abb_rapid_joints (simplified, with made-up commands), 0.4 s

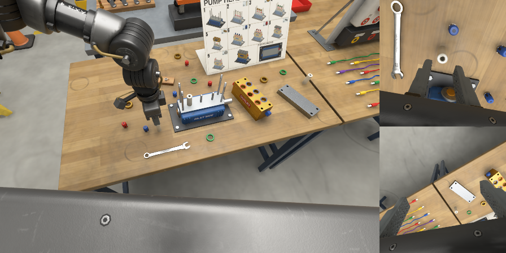R joints -4 139 11 103 -80 48 114, 375 -510 450, 0 0 -100, 0 100 0, 110. L joints 101 18 -119 115 -63 -1 112, 450 140 93, 1 0 -100, 95 31 1, 34. Torso joints 742. Base. Head 3 60. Camera 117 3 620, 50 2 -87, 5 -100 0
T_ROB_R: MoveAbsJ [-4.2,139.0,11.0,102.7,-80.1,48.2,114.1], v10, fine, tool0;
T_ROB_R: g_MoveTo 110.0;
T_ROB_L: MoveAbsJ [101.4,17.5,-118.6,114.9,-62.8,-0.7,112.4], v10, fine, tool0;
T_ROB_L: g_MoveTo 33.6;
Set_torso [741.5];
Set_base [0.0,0.0,0.0];
Set_head [2.8,60.2];

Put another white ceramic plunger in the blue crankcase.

T_ROB_L: MoveAbsJ [100.5,17.5,-119.0,114.5,-62.6,-1.6,111.9], v20, fine, tool0;
